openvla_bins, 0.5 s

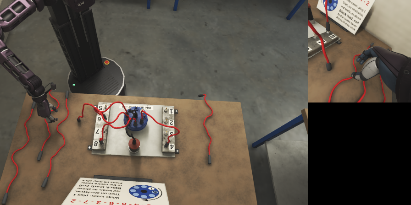R -504 64 1176, 18 36 91, 8 92 -38, 33, tips 13 17 105, 20 62 105, 5 63 105, -8 33 56, -18 33 50. Base. Camera 2069, 8 -44 -90

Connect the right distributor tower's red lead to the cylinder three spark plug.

159 156 175 150 93 84 105 128 128 128 128 128 128 128 128 128 128 128 128 128 128 128 128 128 128
